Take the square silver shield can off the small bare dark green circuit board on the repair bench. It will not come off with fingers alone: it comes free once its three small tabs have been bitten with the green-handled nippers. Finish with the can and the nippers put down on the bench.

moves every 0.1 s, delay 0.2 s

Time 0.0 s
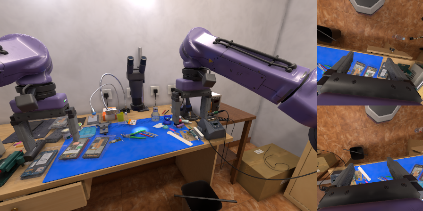C519 R526547347500600500406500467094e578527292 L430554325500600500406500467094e421523245

hold
R500497500 L500498500
R500492500e500492500 L500492500e500492500
R500483500e500483500 L500483500e500483500
R500473500e499474500 L500473500e501475500
R500466499e496469498 L500466499e502472502
R500467499e497470499 L500467500e502472501
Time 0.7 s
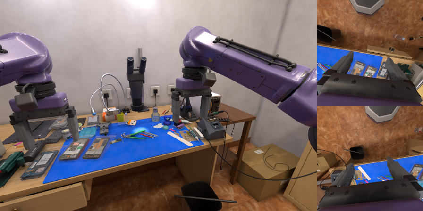C520 R525547346500600500405500467094e576528289 L428554325500600500405500468094e419525245

R500469500e498471499 L500469500e501472501
R500472500e500472500 L500472500e500472500
R500473500e500472500 L500473500e500472500
R500473500e501473500 L500473500e500472500
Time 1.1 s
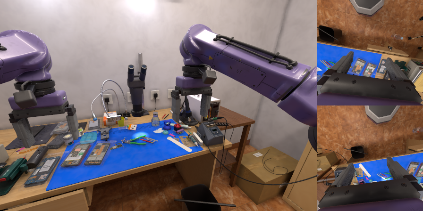C520 R525544348500600500406500466094e576526293 L428551326500600500406500466094e421523246

R500474500e502473501 L500474500e499472499
R500478500e505475502 L500478500e497472498
Re504483502 Le497480498
L500494500
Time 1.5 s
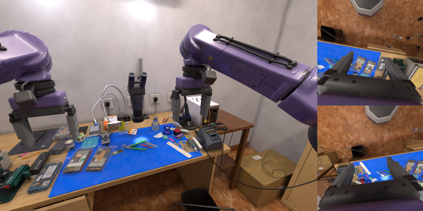C520 R528547347500600500405500468094e578529291 L431554327500600500405500468094e423526248

hold
hold
R500499500
hold
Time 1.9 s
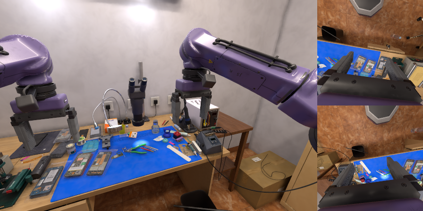C520 R526549346500600500406500466094e578529291 L429556324500600500406500467094e421525244

hold
R496505504499504501500
R491511509497510503500
R483522516494518506500
R476530523492525508500
